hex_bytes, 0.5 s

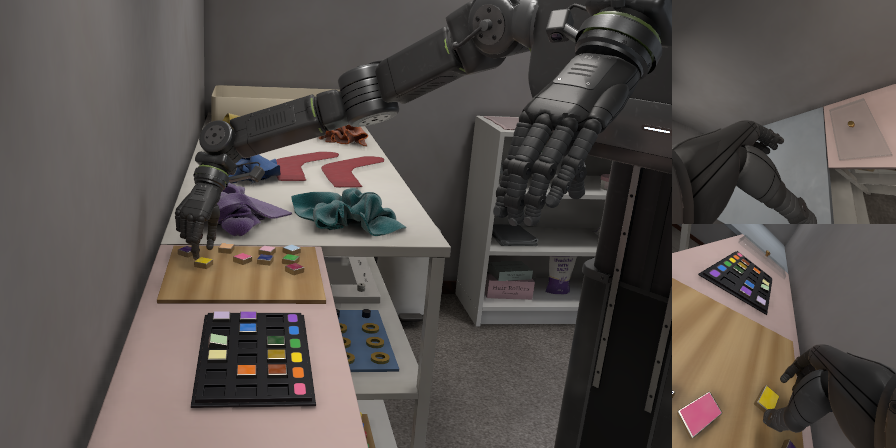R -219 476 1222, -1 100 -1, -33 -1 -94, 24, tips 12 14 105, 13 64 106, 5 36 62, -8 34 55, -18 33 50. L 178 159 559, 0 100 0, 75 0 66, 81, tips 13 10 103, 18 -89 104, 3 -90 105, -11 -90 102, -24 -88 86. Base. Camera 519, 2 32 95, 100 -5 0

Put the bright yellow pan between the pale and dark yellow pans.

7FC80184880180B805B818018198007F97F1800800800800800800800800800800800800800800800800000800800800800800800800800800800800800800800800800800800
